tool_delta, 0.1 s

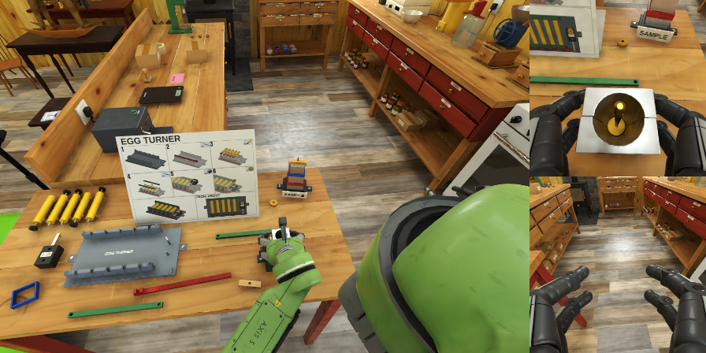R 543 603 482, -5 42 91, 100 0 6, 69, tips 18 -43 146, 18 43 146, -18 43 146, -18 -42 146. L 42 657 357, -8 73 68, 99 0 11, 55, tips 18 35 147, 18 -35 147, -18 -37 147, -18 37 147. Base. Camera 732, 0 73 68, 100 0 0

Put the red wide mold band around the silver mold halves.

R500500500500500500501t500500500i500500500m500500500r500500500 L498500503500500500501t500500499i500500499m500525494r500473494 B500500500
